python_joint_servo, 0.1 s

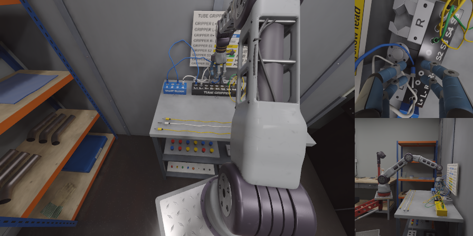R joints 24 45 69 -6 62 162, 917 -307 117, 3 -12 -99, -100 5 -4, 29, tips 18 -22 146, 18 22 146, -18 22 147, -18 -22 146. Torso joints 410. Camera 287 166 500, 64 -20 -74, -30 -95 0
arm.servo_j([0.416, 0.779, 1.212, -0.107, 1.075, 2.823])
arm.gripper.move(0.029)
arm.move_thumb(0.018, -0.022, 0.146)
arm.move_index(0.018, 0.022, 0.146)
arm.move_middle(-0.018, 0.022, 0.147)
arm.move_ring(-0.018, -0.022, 0.146)
torso.move(0.410)

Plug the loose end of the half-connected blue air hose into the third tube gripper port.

arm.servo_j([0.416, 0.807, 1.178, -0.108, 1.112, 2.849])
arm.move_index(0.018, 0.022, 0.147)
arm.move_middle(-0.018, 0.023, 0.147)
arm.move_ring(-0.018, -0.023, 0.146)
